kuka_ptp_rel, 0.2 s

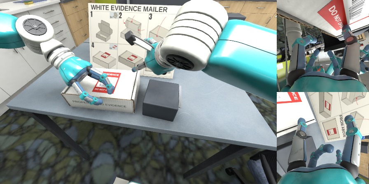R joints 43 11 -62 97 2 -72 135, 481 51 151, 71 30 -64, 52 -84 18, 124, tips 0 -64 128, 72 0 123, 0 73 123, 17 0 79. L joints 36 59 -63 102 114 -51 -145, 343 174 106, -18 -74 -65, 94 6 -33, 77, tips 0 67 125, 30 0 123, 0 -23 123, -28 0 123. Torso joints 597. Base. Head 14 46. Camera 153 19 352, 68 17 -72, 24 -97 0

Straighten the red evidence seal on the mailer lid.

R: GRIP(123.3)
L: PTP_REL {A1 0.41, A2 0.86, A3 0.48, A4 1.27, A5 -0.13, A6 0.07, A7 0.83}
L: GRIP(104.5)
L: SET_thumb({thumb_x 0.0, thumb_y 15.4, thumb_z -10.4})
